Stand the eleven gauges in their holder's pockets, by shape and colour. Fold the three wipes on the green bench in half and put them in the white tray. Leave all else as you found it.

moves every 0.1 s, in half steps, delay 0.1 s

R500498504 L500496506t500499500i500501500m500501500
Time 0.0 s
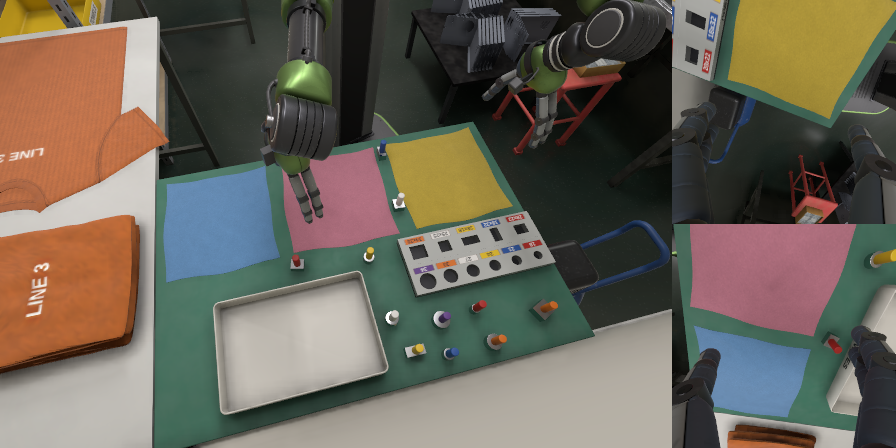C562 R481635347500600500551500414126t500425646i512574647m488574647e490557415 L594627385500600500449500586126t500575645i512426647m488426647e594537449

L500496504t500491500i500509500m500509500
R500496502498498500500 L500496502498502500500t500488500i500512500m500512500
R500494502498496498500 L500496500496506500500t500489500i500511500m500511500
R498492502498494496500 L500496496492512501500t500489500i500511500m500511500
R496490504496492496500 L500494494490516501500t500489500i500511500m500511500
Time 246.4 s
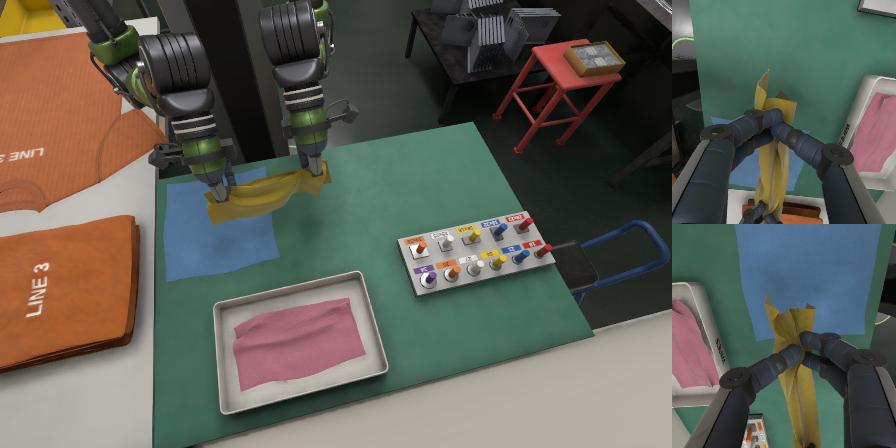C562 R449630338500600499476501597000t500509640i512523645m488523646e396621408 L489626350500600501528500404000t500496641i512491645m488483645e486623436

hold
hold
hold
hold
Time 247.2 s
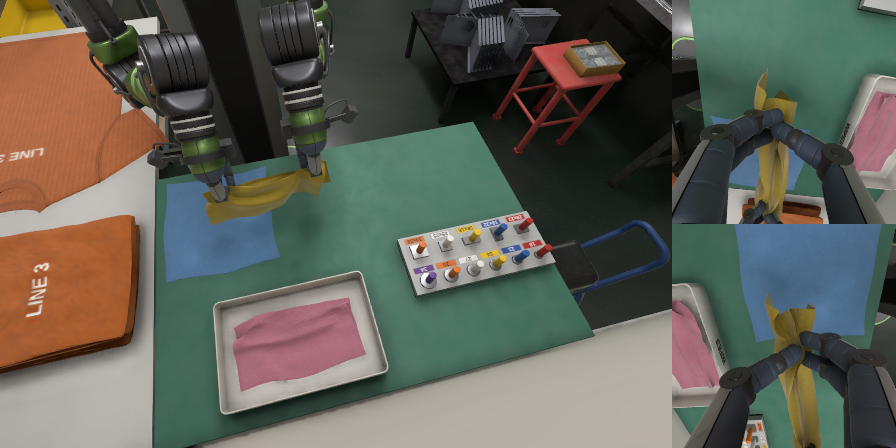C562 R449629339499600499476501597000t500509640i512523645m488523646e395621408 L489626351500600500528500404000t500496641i512491645m488483645e485623436

hold
hold
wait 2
R500498498 L500498498
R501498492 L501498492
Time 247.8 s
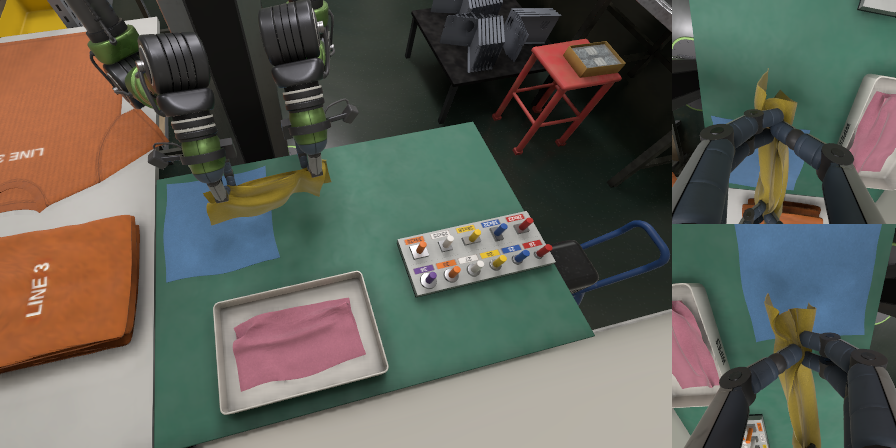C562 R449629339499600499476501597000t500509640i512523645m488523646e395621408 L489626351500600500528500404000t500496641i512491645m488483645e485623436

R504498480 L504498480
R504500470 L504500470
R507500456 L507500456
R508500446 L510500447
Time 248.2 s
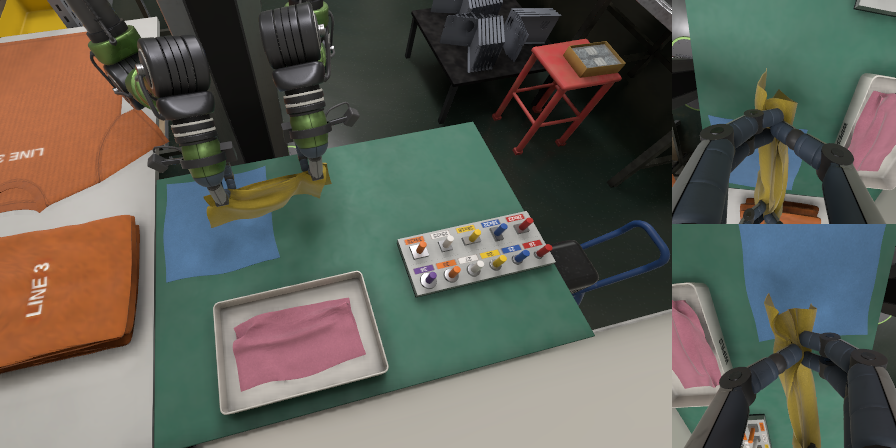C562 R450629335499600499476501597000t500509640i512523645m488523646e396620405 L490627347500600500528501404000t500496641i512491645m488483645e485623432

R511500437496500500500 L511498437496500500500
R512498429494500498500 L514498429494500498500
R514498425492500497500 L514498423492500497500
R514498419492502497500 L514500419492500497500
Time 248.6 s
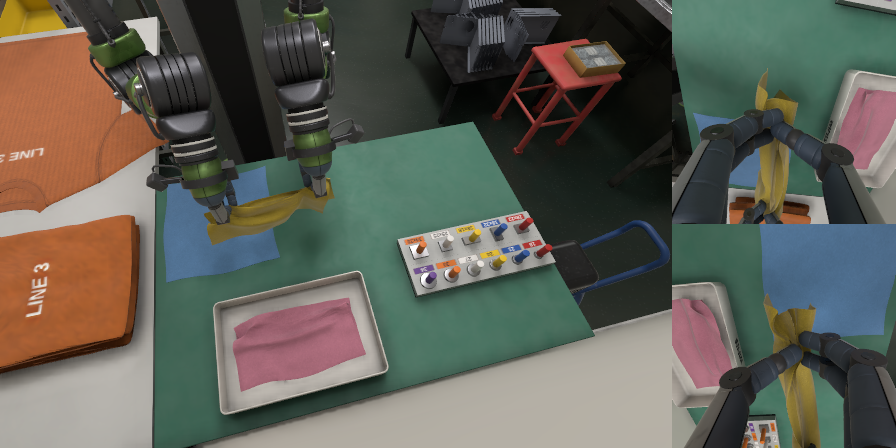C562 R452630325500600498476502597000t500509640i512523645m488523646e400618399 L492627337500600499528499404000t500496641i512491645m488483645e486620424

R515498417492502497500 L515498417490500497500
R515500415492502497500 L515498415490500497500
R515498415490500497500 L515498415490500497500
R515498415490500497500 L515500415490500499500
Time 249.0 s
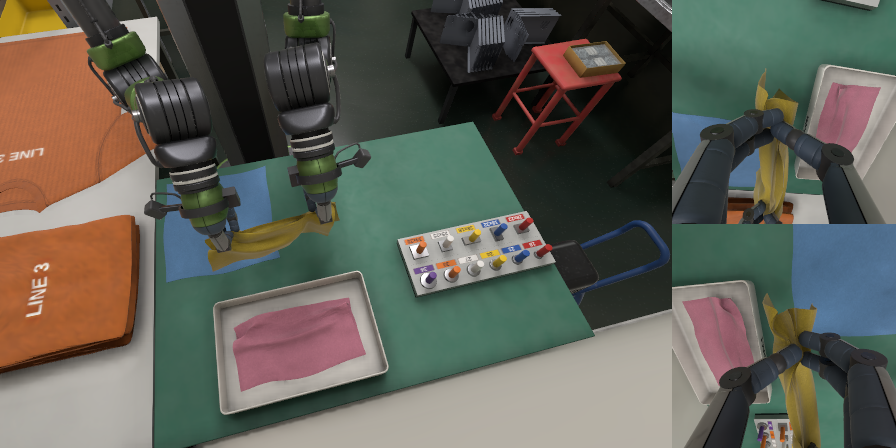C562 R454630311501600494477506597000t500509640i512523645m488523646e403614392 L494627323501600495528495404000t500496641i512491645m488483645e486617415

R513498415490500497500 L517500415490500499500
R513500415490502497500 L517500415490500499500
R515502415 L517500415490498497500
R515504415492502497500 L515502415490498497500
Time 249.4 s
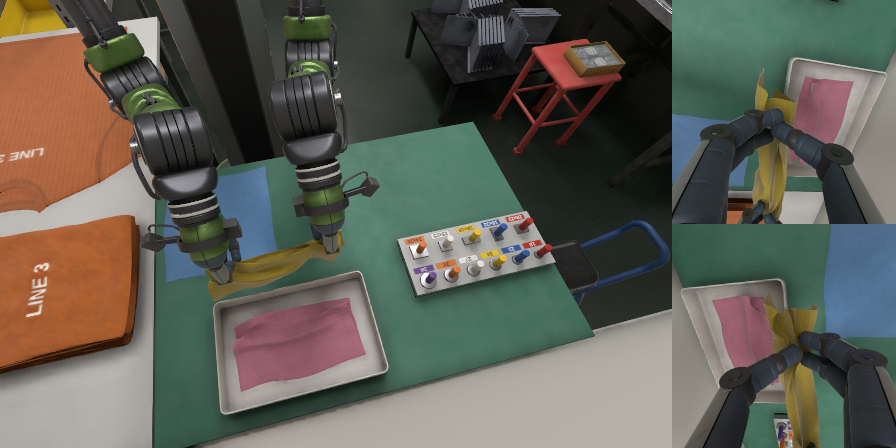C562 R457630298502599490478510597000t500509640i512523645m488523646e406610384 L497627309502600491528490404000t500496641i512491645m488483645e487614407

R515506417490500497500 L515506417490500497500
R515508417490500497500 L515510417490500497500
R515512417490500497500 L517512417490500497500
R517514417490502497500 L517516417490500497500
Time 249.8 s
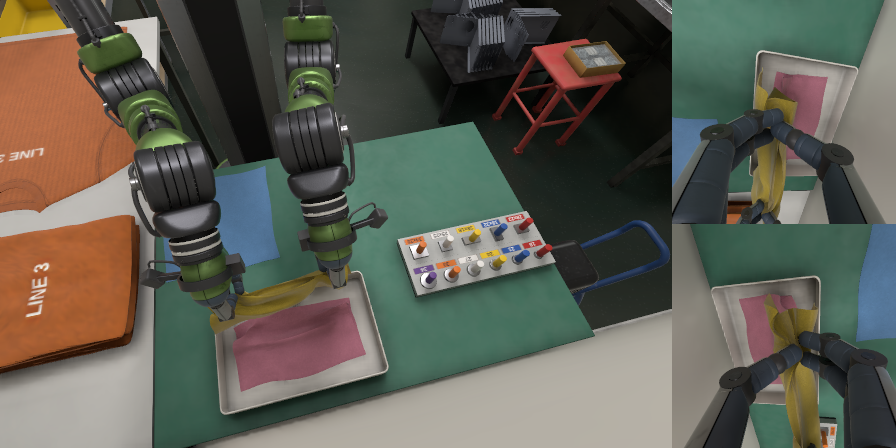C562 R459631284503599486478515597000t500509640i512523645m488523646e409605377 L499629296503599486528486405000t500496641i512491645m488483645e488609399

R516518419490502497500 L517518417490500497500
R516520421490500497500 L516522419490500499500
R516522423492500497500 L516524423490500499500
R516524425492500497500 L516526427490500499500
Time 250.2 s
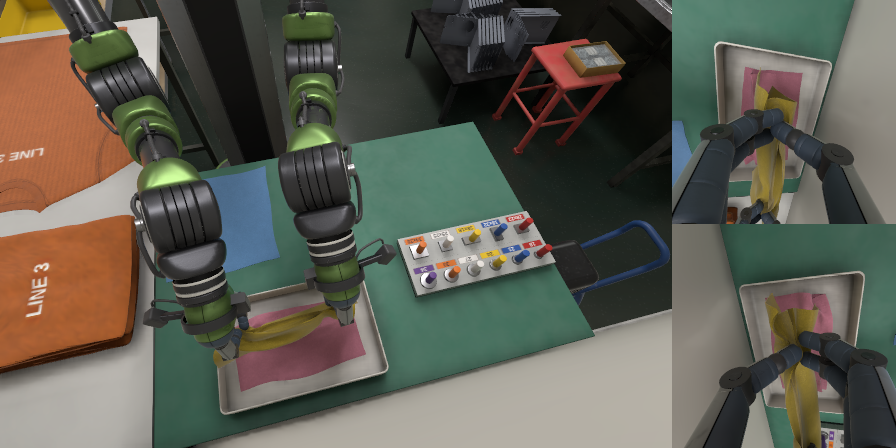C562 R462634272504598482479518596000t500509640i512523645m488523646e411600372 L502631284504598482528482406000t500496641i512491645m488483645e489605393

R513524433492502497500 L515526433492500497500
R513524439492500497500 L515524439492500497500
R510520449492500497500 L512520449
R509516459 L509518459494500498500
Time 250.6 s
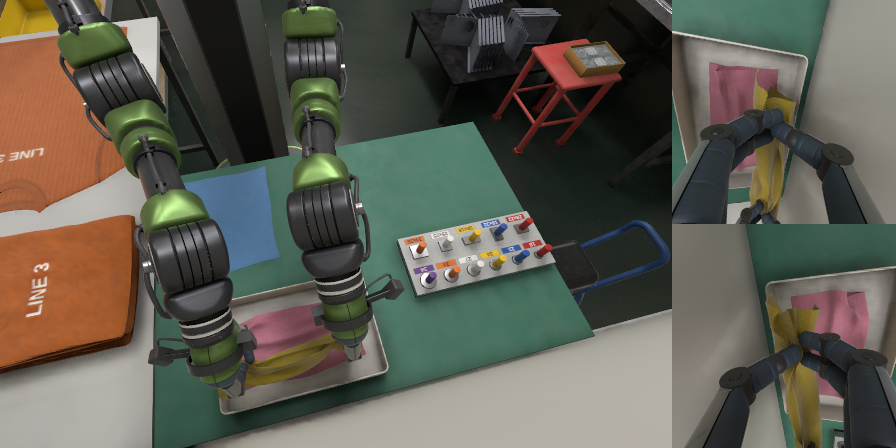C562 R464639259505597478480522595000t500509640i512523645m488523646e414590363 L505636271505597478528478407000t500496641i512491645m488483645e490597385

R506510470 L506512470
R504506480496500500500 L504508480496500500500
R501502490
hold
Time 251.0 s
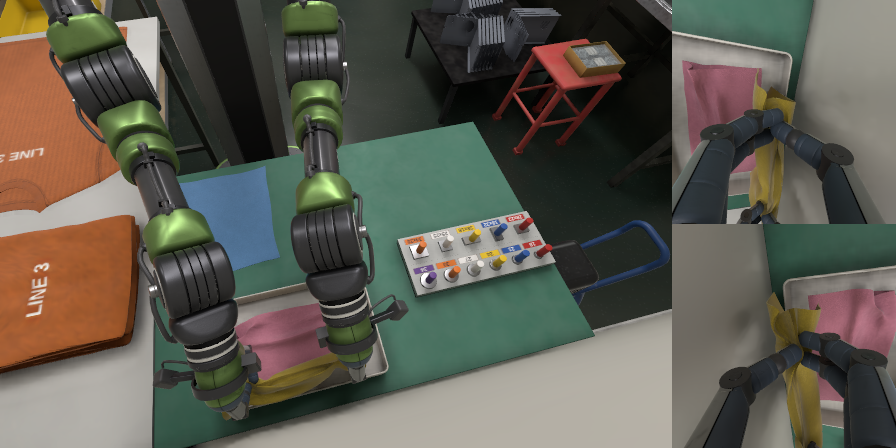C562 R466641254505597476480525595000t500509640i512523645m488523645e416586359 L506638266506597476528476407000t500496641i512491645m488483645e491594382

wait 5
R498498504 L500498502
hold
hold
hold
L500500502
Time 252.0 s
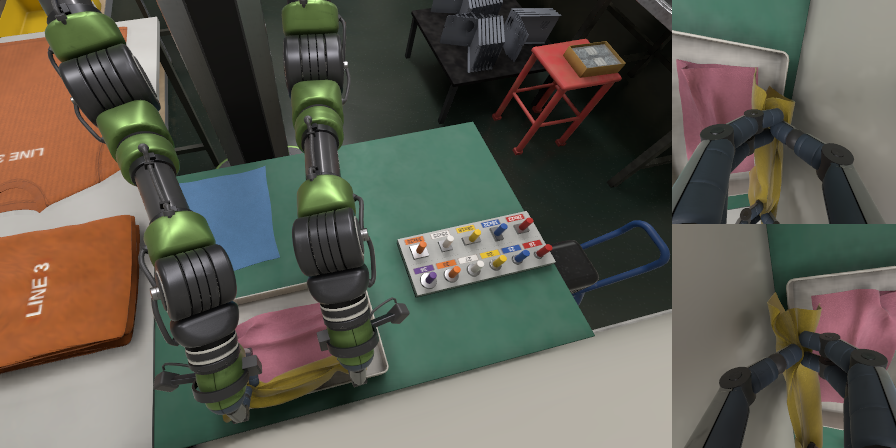C562 R466641254505597475480525595000t500509640i512523645m488523646e416586359 L506639265506597476528475407000t500496641i512491645m488483645e491594382

R498500504
R498504502 L498504502
R496508502 L498508502
R496510504 L498512504
R496514506 L500516506
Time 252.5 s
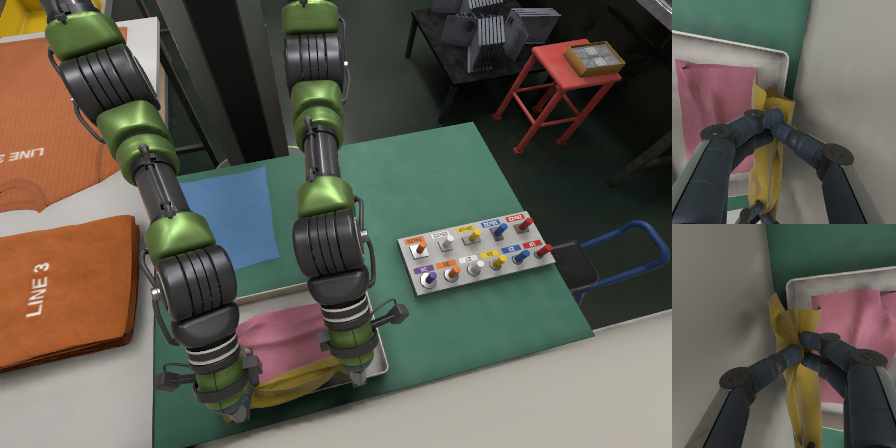C562 R466642254505597475480525595000t500509640i512523645m488523646e416586359 L506640265506597476528475407000t500496641i512491645m488483645e491594382

R495516512 L497518510
R495516516 L497520516
R494516522 L496518522
R492514525 L494516526
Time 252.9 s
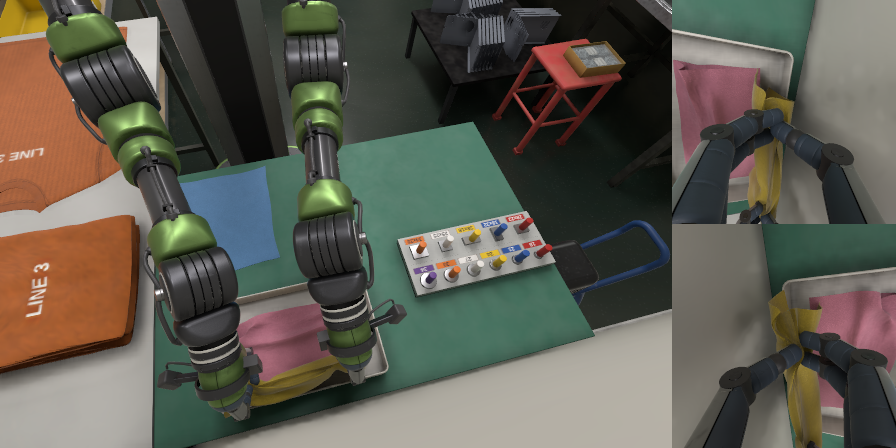C562 R465645255505597475480525595000t500509640i512523645m488523646e415588361 L506643267505597476528475407000t500496641i512491645m488483645e490596384

R492514529 L494516528
R492514529 L494516530
R492516529502500500500 L494516530
R494516528 L494518530502500500500
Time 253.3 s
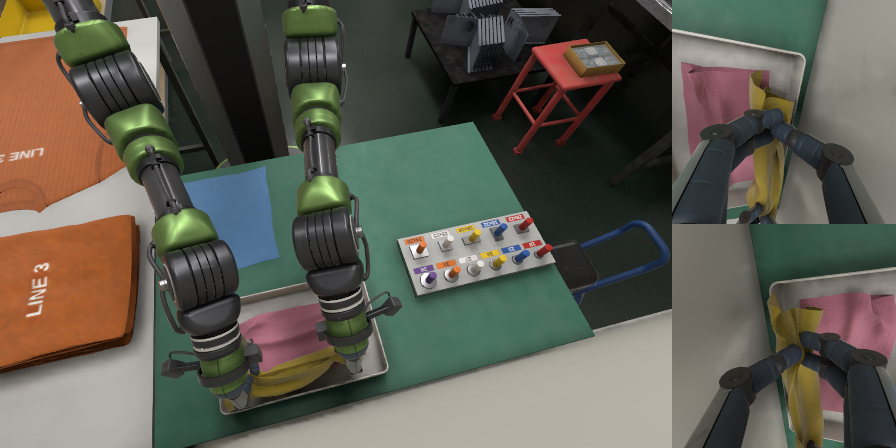C562 R464647259505597475480525595000t500508640i512523645m488523646e413593365 L505646271506597476528475407000t500496641i512491645m488483645e490600388

R494516528506500500500 L494518530504500500500
R494516528508500503500 L494518530508500501500
R494516528508500503500 L494518528508500503500
R494516528508500503500 L494518528508500503500
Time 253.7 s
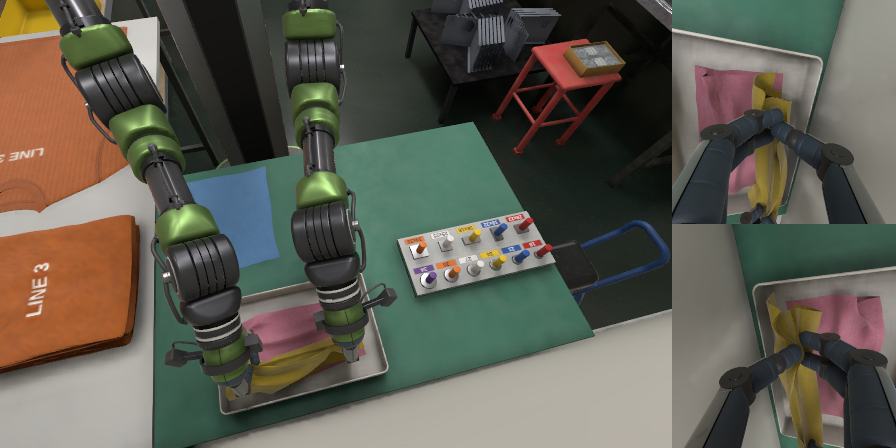C562 R463650263505597478480522595000t500509640i512523645m488523646e413595367 L504649275505597478528478407000t500496641i512491645m488483645e489602390

R492516527508500503500 L494518530508500503500
R492516527508500501500 L494518530510500501500
R492516527510500501500 L494518530510500501500
R494518528510500501500 L492518529510500501500
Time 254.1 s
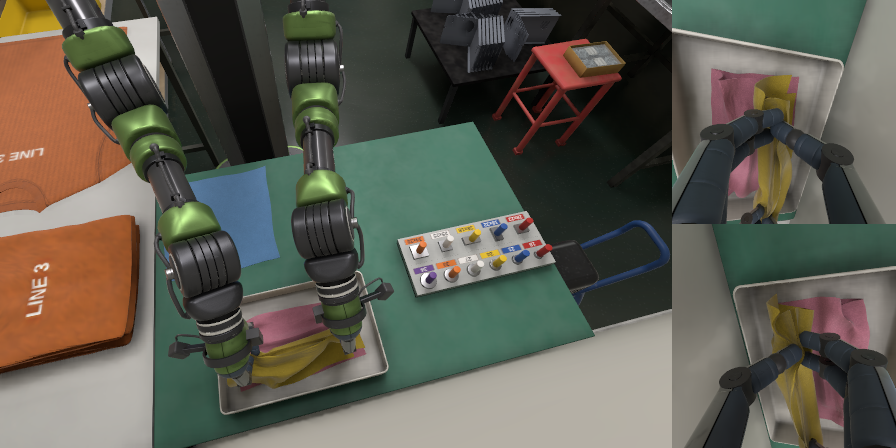C562 R463653266504598482479519596000t500509640i512523645m488523646e412597368 L503652278504598482528481406000t500496641i512491645m488483645e489604392

R494516528510500503500 L494518530508500503500
R494516528508500503500 L494518530508498503500
R494516528508500503500 L494518528508498503500
R492516527508500503500 L494516528508500503500
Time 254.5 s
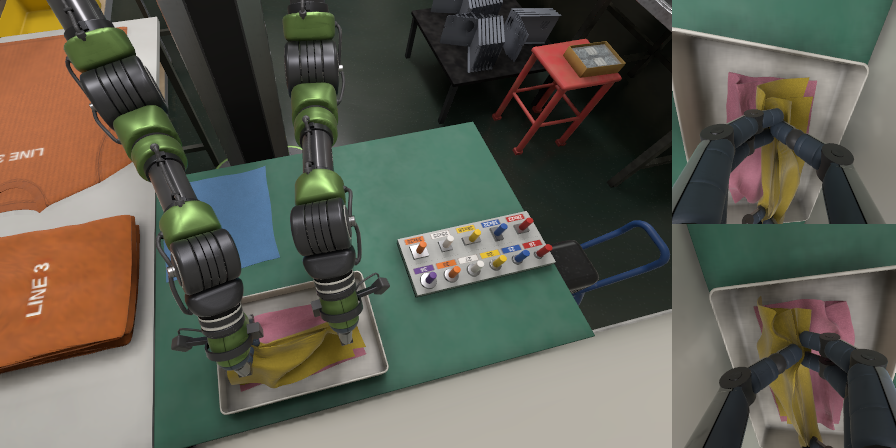C562 R462656271503599487479513597000t500509640i512523645m488523646e411598370 L502655284503599487529487405000t500496641i512491645m488483645e489606394

R492516527510500503500 L494518528510500501500
R492516527 L494518530510500501500
R494514528508500501500 L492518529508500501500
R494514528508502501500 L494518528508500503500
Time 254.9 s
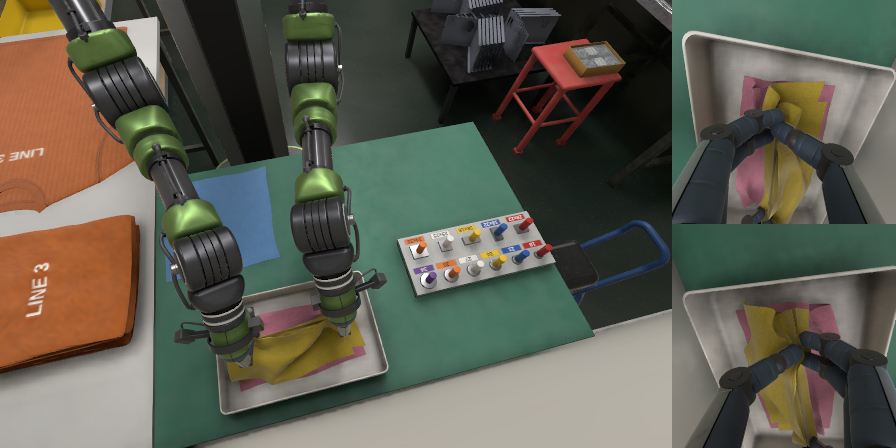C562 R461659275501600492479508597000t500509640i512523645m488523646e411600371 L501658288502600492529492405000t500496641i512491645m488483645e489607396

R494514528508502501500 L494516526508500503500
R494514526508500503500 L494514524508500503500
R494512522508500503500 L494514524
R494510520 L494512522506500500500
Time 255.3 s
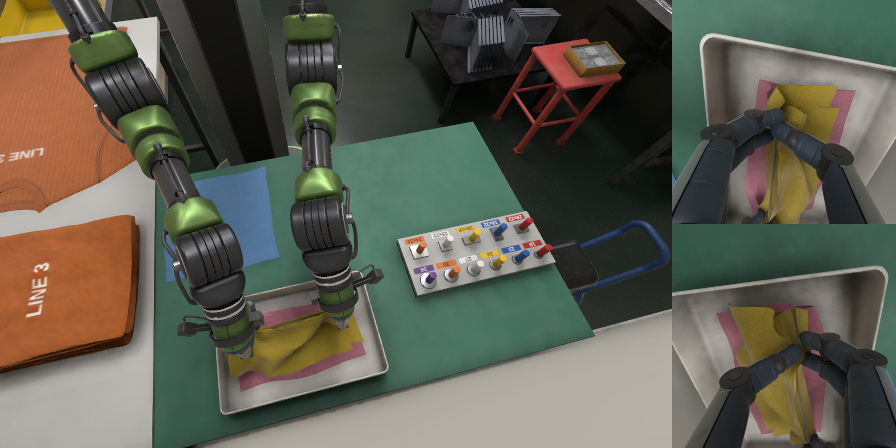C562 R460661279501600496480504598000t500509640i512523645m488523646e410601373 L500661292501600496529496404000t500496641i512491645m488483645e489608397

R495508518506500500500 L495510518506500500500
R495506516 L497508514
R495504512504500500500 L497506512
L497504510502500500500
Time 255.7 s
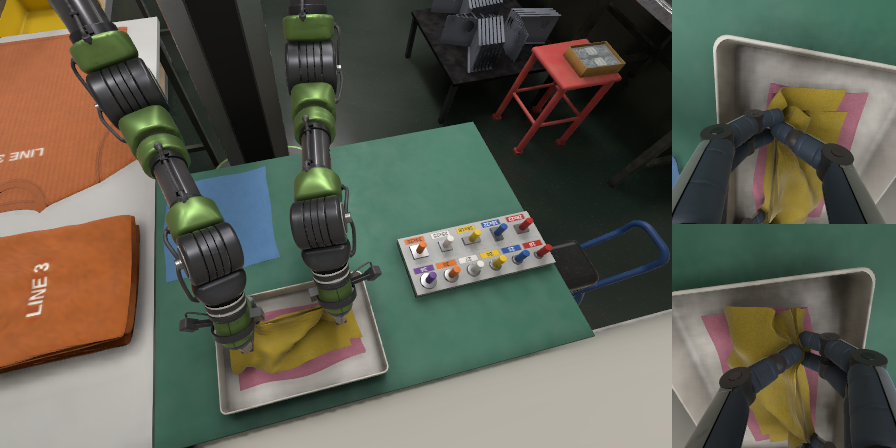C562 R459663281500600499480501598000t500509640i512523645m488523646e410602373 L500663294501600499529499404000t500496641i512491645m488483645e488608398

hold
hold
hold
R500494500 L500494500
R500490496 L500490496
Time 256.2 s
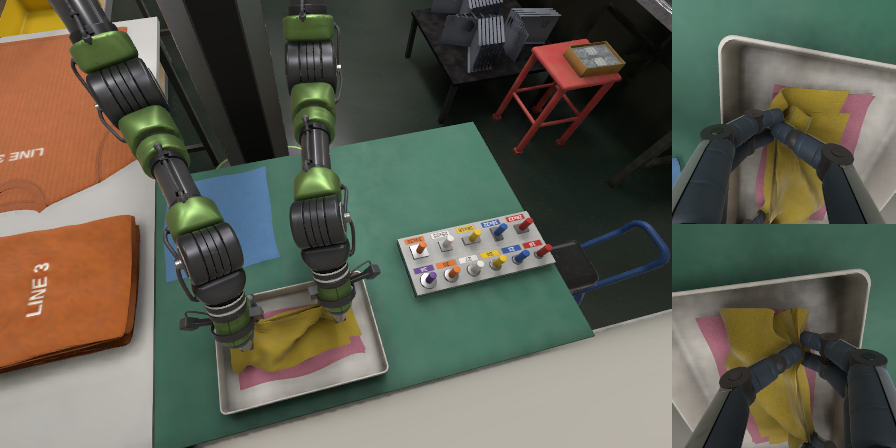C562 R459663282500600500480500598000t500509640i512523645m488523646e410602373 L499663295501600500529500404000t500496641i512491645m488483645e488609399

R503482490 L503480490
R503472484 L503472484t500492496
R504464478498500500500 L506460478498500500500
R504456474496500500500 L506454474496500500500
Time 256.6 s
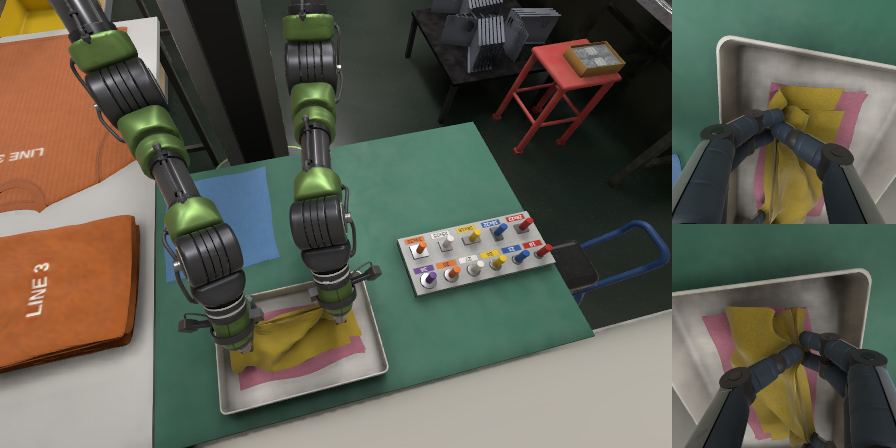C562 R460661280500600500480500598000t500509640i512523645m488523646e411600371 L500661293501600500529500404000t500496642i512491645m488483645e489607396

R506452472492500499500 L506448470492500499500i500509497
R506448470488500497500 L507444468490500497500
R506448470488500497500 L509444469488500497500m500505499
R506448470486500497500 L509444469486500497500
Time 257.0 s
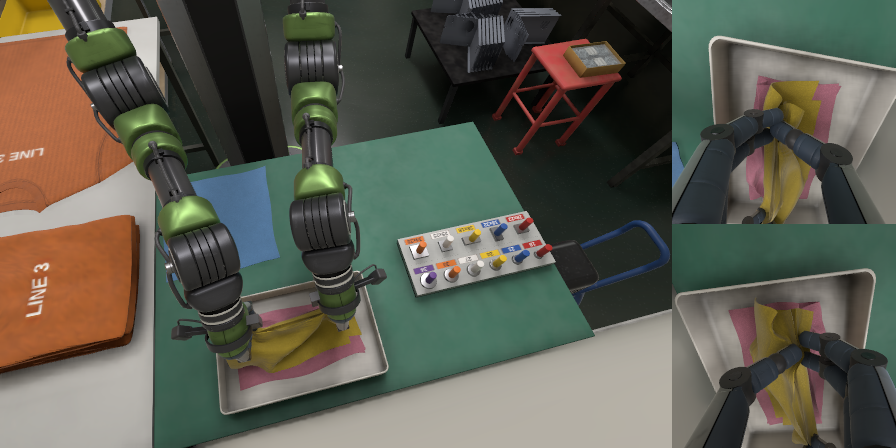C562 R460654276500600497480503598000t500509640i512523645m488523646e412598370 L501654289501600497529497404000t500495642i512491645m488483645e489605394

R507448468486500497500 L509444467486500497500t500492496i500510496
R509450467486500497500 L507446466486500497500m500505498
R509454461486500497500 L509450463486500497500
R509460457486500497500 L509456457486500497500
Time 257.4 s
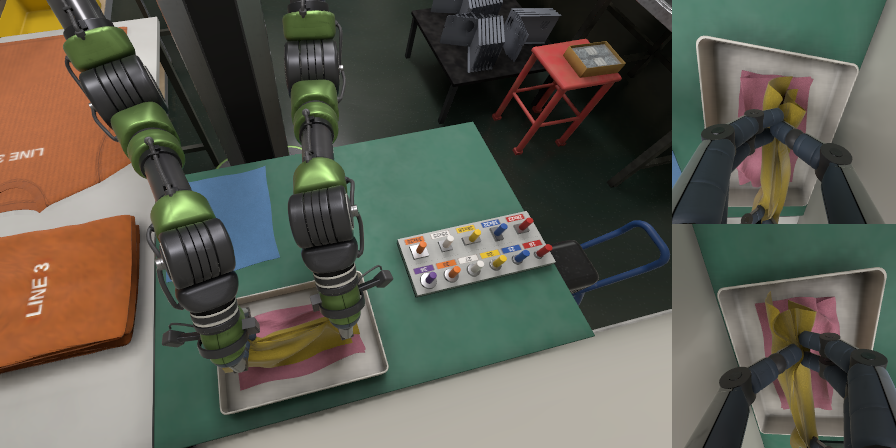C562 R462646270502599489480512597000t500509640i512523645m488523646e413596368 L502645282503599489529488405000t500495642i512491645m488483645e489603391

R510470453486500497500 L512464451486500497500
R512476449486498497500 L512474447486500497500
R510486449486498497500 L512482445486500497500
R510490447486500497500 L512490445488500497500
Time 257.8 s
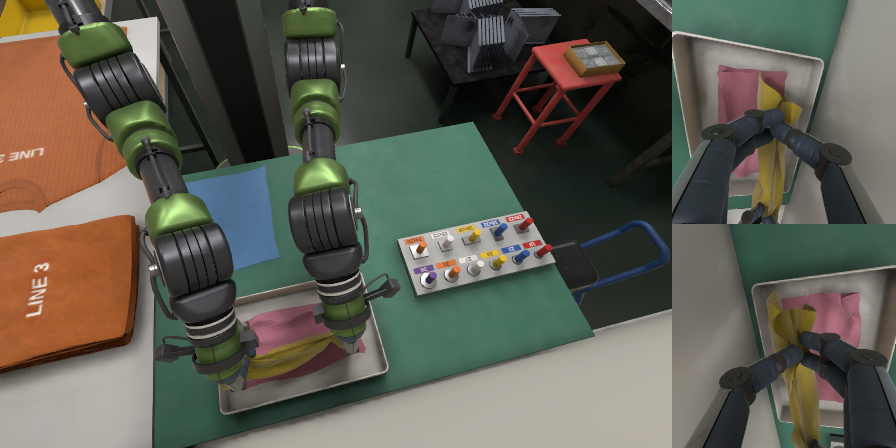C562 R464641262504598482480519596000t500509640i512523645m488523646e414591363 L504639274504598482529481406000t500495642i512491645m488483645e490599386

R510496453488500497500 L510494449488500497500
R509496459490500497500 L509498457490500497500
R506498470492500497500 L507498468492500497500
R504498480 L504496478
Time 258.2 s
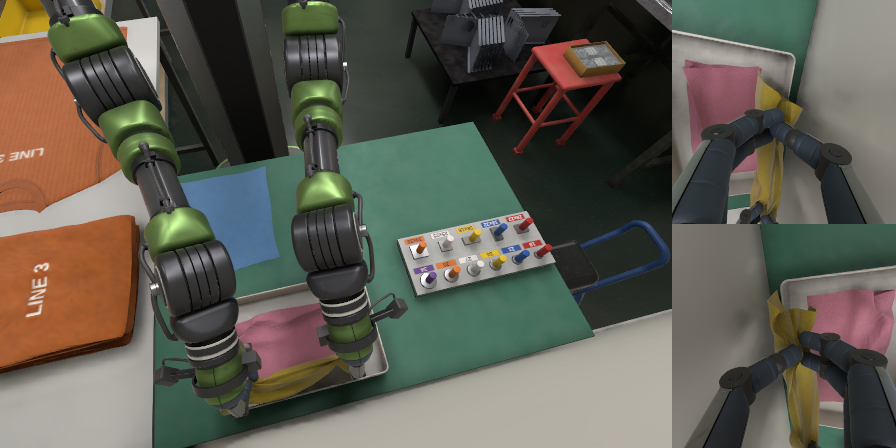C562 R466641254505597476480525595000t500509640i512523645m488523645e416585359 L506639266506597476529476407000t500495642i512491645m488483645e491594382

R501496490496500500500 L503498488496500500500
R498496496
L500498500
hold
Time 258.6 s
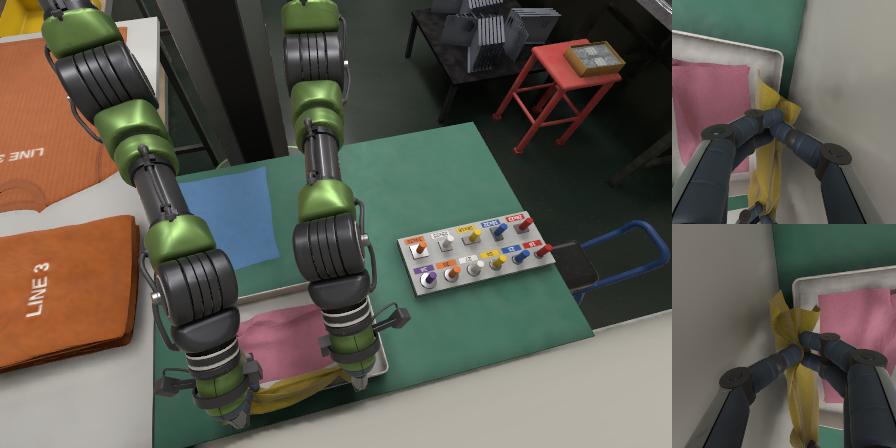C562 R466641252505596474480526594000t500509640i512523645m488523645e416583358 L507639263506597475529474408000t500495642i512491645m488483645e491593381

hold
hold
hold
hold
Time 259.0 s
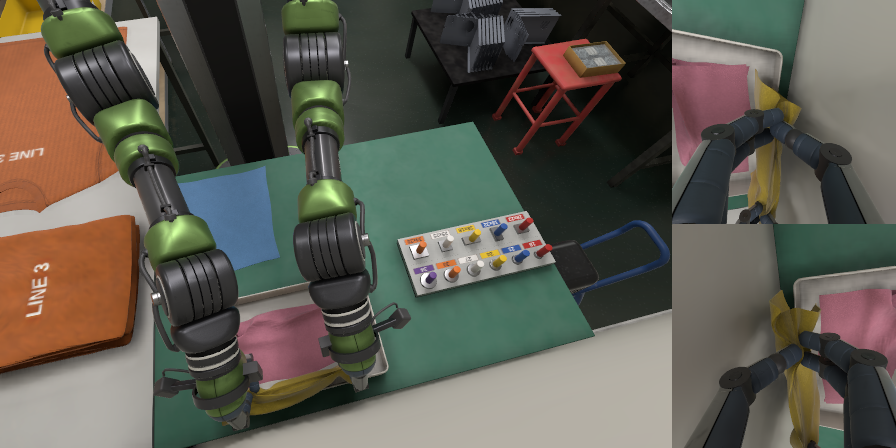C562 R466641251505596474480527594000t500509640i512523645m488523645e416583358 L507639263506596474529474408000t500495642i512491645m488483645e491593381

L500496504
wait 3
R498500504
R498502504 L498502502
R498504504 L498506502
R498508504 L498510502
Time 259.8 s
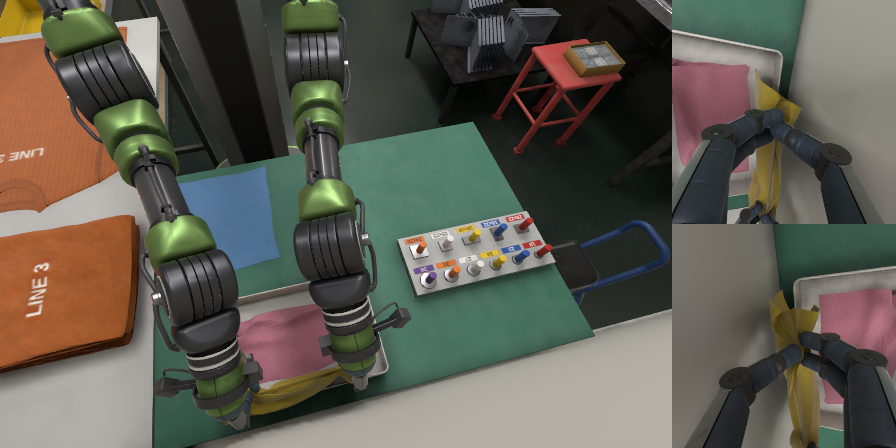C562 R466641252505596474480527594000t500509640i512523645m488523645e416583358 L507639263506596474529474408000t500495642i512491645m488483645e491593381

R498512504 L498512504
R498516506 L498516506
R497518508 L497520510
R497520512 L497524514
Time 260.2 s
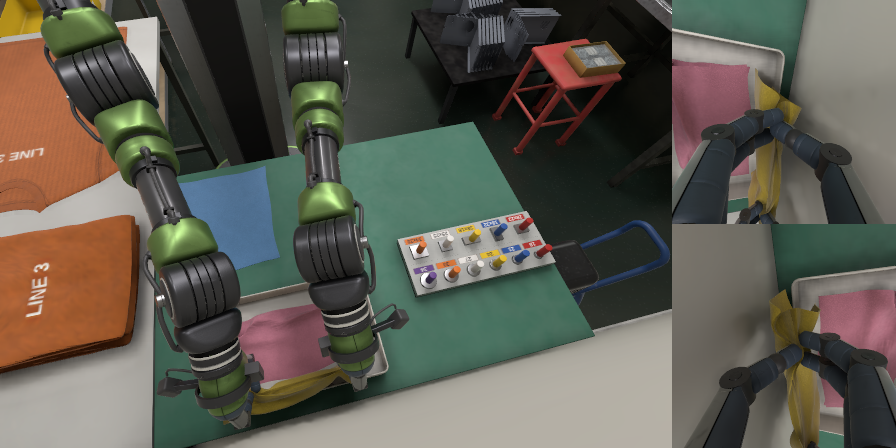C562 R466644252505596474480527594000t500509640i512523645m488523645e417583358 L506642264506596474529474408000t500495642i512491645m488483645e491593381

R495520518 L497522518
R492520523 L494522524
R492516525 L494520528
R492516527 L494518528
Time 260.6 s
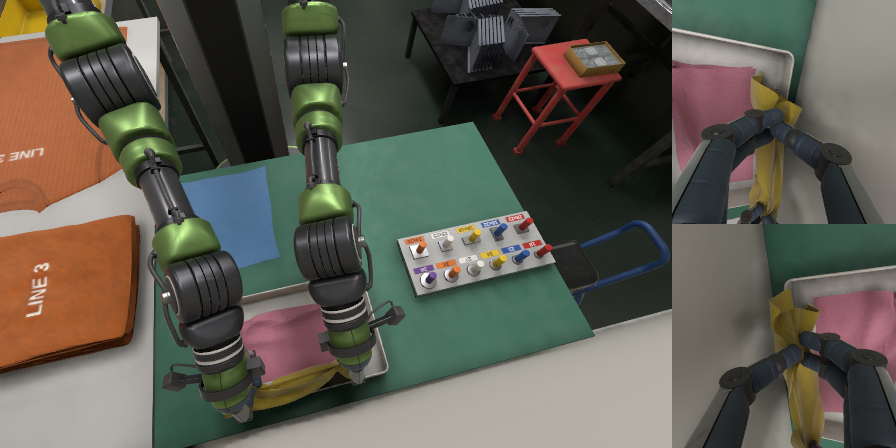C562 R465647254505596474480526594000t500509640i512523645m488523645e416587360 L506646266506596474529474408000t500495642i512491645m488483645e490596384

R494516528 L494520530
R492518529 L494518528
R494518528 L494520530
R492518527502500500500 L494518528502500500500
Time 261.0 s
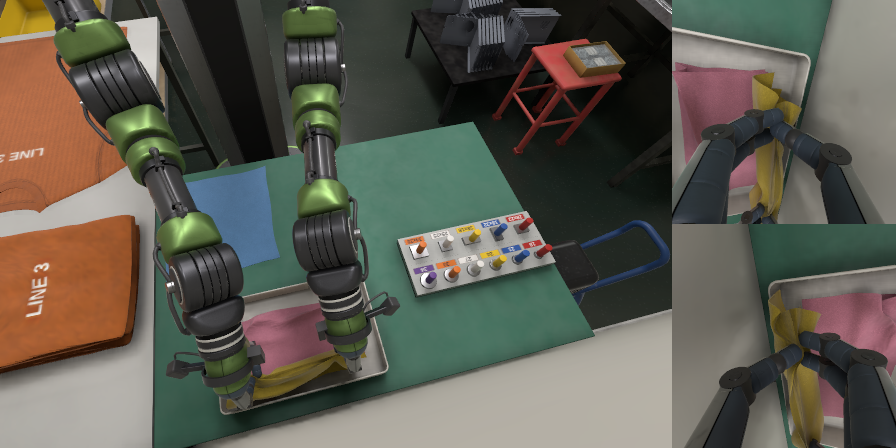C562 R465650258505596474480527594000t500509640i512523645m488523645e414591363 L505649270506596474529474408000t500495642i512491645m488483645e490599387

R494516528504500500500 L494520528504502500500
R494518528506500500500 L494520526504502500500
R494516526 L494520528506500500500
R492518525506500500500 L494522528506500500500
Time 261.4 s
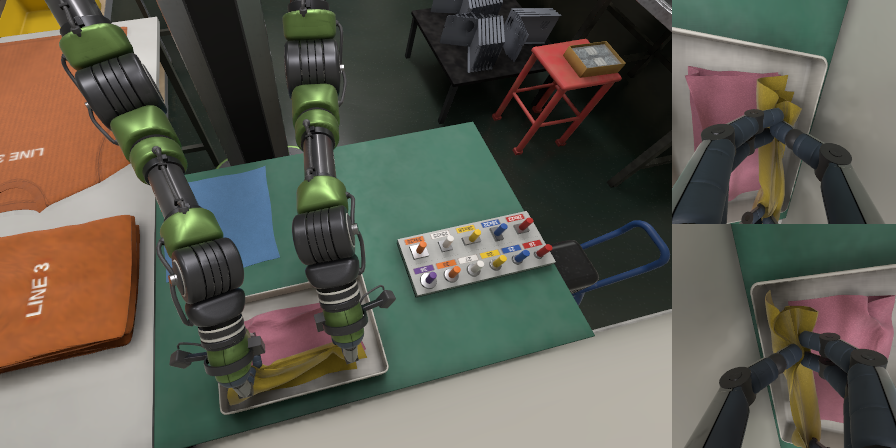C562 R464653262505597476480524595000t500509640i512523645m488523645e413595367 L504652275505597476528476407000t500495642i512491645m488483645e489603391

R492518525 L494520526506500500500
R494516526506500500500 L494520526
R494518528 L494522526504500500500
R494518526506500502500 L494522528506500500500
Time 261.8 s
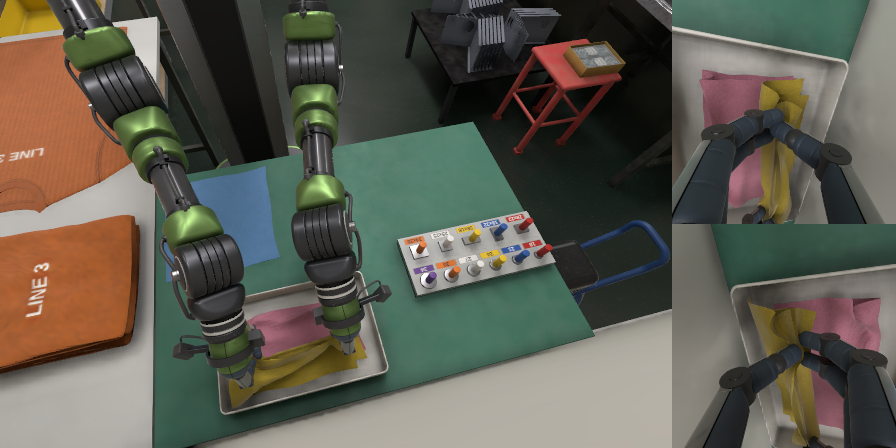C562 R463656266505598479480522596000t500509640i512523645m488523645e412597369 L503656278505598479528478407000t500495642i512491645m488483645e489605394

R494518526 L494522526
R494518526506500502500 L494520526506500502500
R492518525 L496522526
R492516523506500500500 L496520524506500502500
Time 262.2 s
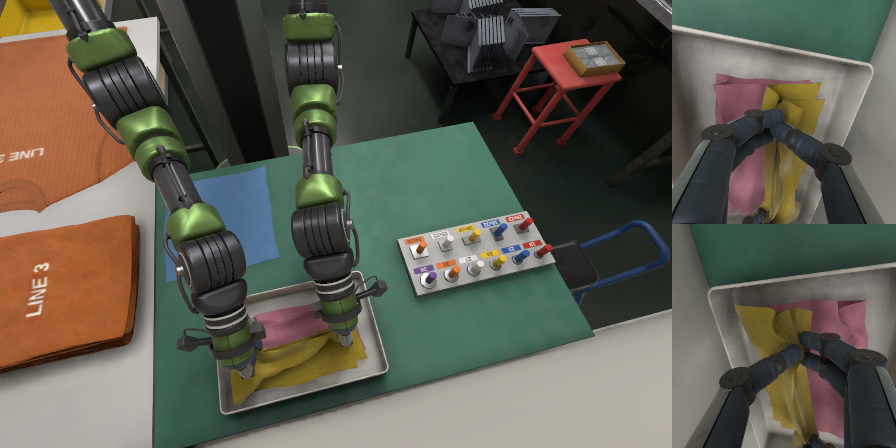C562 R462659269504598481480519596000t500509640i512523645m488523645e411599370 L502659282504598481528481406000t500495642i512491645m488483645e489606395

R494514522 L496518522
R494512520504500500500 L496516520504500500500
R495512518 L497514518
R495508516504500500500 L497510516502500500500
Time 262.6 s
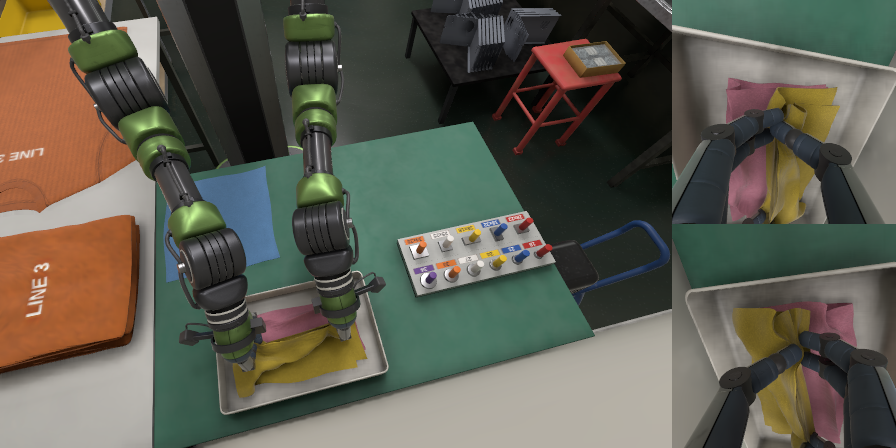C562 R461662273504599484480517597000t500509640i512523645m488523645e410601373 L502663285504599484528484406000t500495642i512491645m488483645e489608398

R497506512 L497508512502500500500
R497502508 L497504508
hold
hold
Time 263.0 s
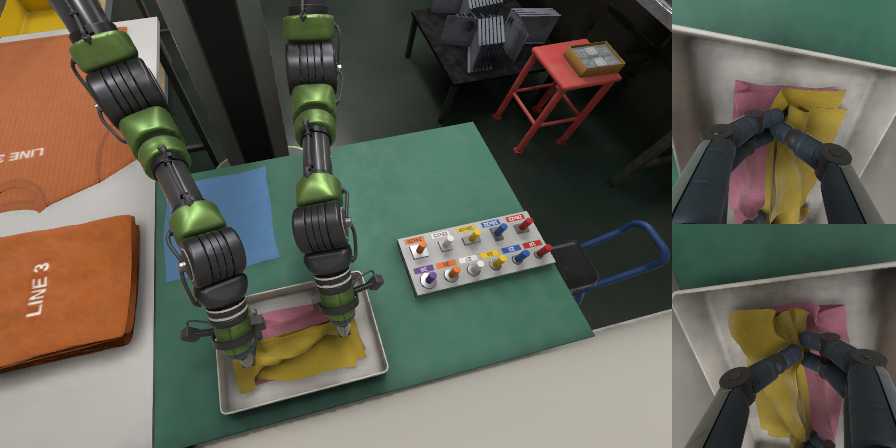C562 R461663274504599485480515597000t500509640i512523645m488523645e410602373 L501664287504599485528484405000t500495642i512491645m488483645e489608398

hold
R498498506 L498498504502500500500
R497498510502500500500 L498498506
R495498516 L498498506504500500500
R495496518504500502500 L497498508504500500500
